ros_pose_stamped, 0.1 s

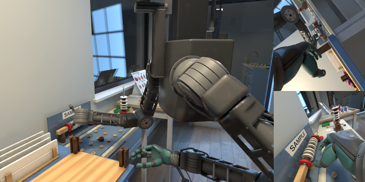R 507 -415 115, 61 -50 -62, -63 -78 1, 26, tips 15 18 124, 15 75 125, 6 43 74, -10 40 66. L 188 42 129, 97 23 -2, -23 97 -1, 45, tips 15 -17 124, 24 -77 126, 7 -77 125, -10 -40 66. Base. Camera 262 689 557, -11 -97 -22, -99 11 0
right_pose: {position: {x: 0.5069, y: -0.4149, z: 0.1148}, orientation: {x: 0.850, y: -0.297, z: 0.410, w: 0.149}}
right_gripper: {position: 0.0262}
right_thumb: {thumb_x: 0.0146, thumb_y: 0.0182, thumb_z: 0.1244}
right_index: {index_x: 0.0153, index_y: 0.0753, index_z: 0.1251}
right_middle: {middle_x: 0.0062, middle_y: 0.0435, middle_z: 0.0744}
right_ring: {ring_x: -0.0098, ring_y: 0.0401, ring_z: 0.0664}
left_pose: {position: {x: 0.1879, y: 0.0416, z: 0.1286}, orientation: {x: -0.084, y: 0.709, z: 0.077, w: 0.695}}
left_gripper: {position: 0.0455}
left_thumb: {thumb_x: 0.0154, thumb_y: -0.0166, thumb_z: 0.1241}
left_index: {index_x: 0.0236, index_y: -0.0769, index_z: 0.1258}
left_middle: {middle_x: 0.0065, middle_y: -0.0772, middle_z: 0.1254}
left_ring: {ring_x: -0.0101, ring_y: -0.0401, ring_z: 0.0659}
base: {forward: 0.0000, left: 0.0000, turn_left: 0.000}

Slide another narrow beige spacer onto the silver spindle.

right_pose: {position: {x: 0.5180, y: -0.4217, z: 0.0758}, orientation: {x: 0.846, y: -0.305, z: 0.409, w: 0.153}}
right_gripper: {position: 0.0267}
right_thumb: {thumb_x: 0.0146, thumb_y: 0.0176, thumb_z: 0.1247}
right_index: {index_x: 0.0145, index_y: 0.0756, index_z: 0.1260}
right_middle: {middle_x: 0.0062, middle_y: 0.0435, middle_z: 0.0746}
right_ring: {ring_x: -0.0098, ring_y: 0.0400, ring_z: 0.0665}
left_pose: {position: {x: 0.1880, y: 0.0418, z: 0.1286}, orientation: {x: -0.084, y: 0.709, z: 0.077, w: 0.696}}
left_gripper: {position: 0.0452}
left_thumb: {thumb_x: 0.0154, thumb_y: -0.0168, thumb_z: 0.1241}
left_index: {index_x: 0.0237, index_y: -0.0769, index_z: 0.1258}
left_middle: {middle_x: 0.0066, middle_y: -0.0770, middle_z: 0.1254}
left_ring: {ring_x: -0.0099, ring_y: -0.0401, ring_z: 0.0662}
base: {forward: 0.0000, left: -0.0001, turn_left: 0.000}
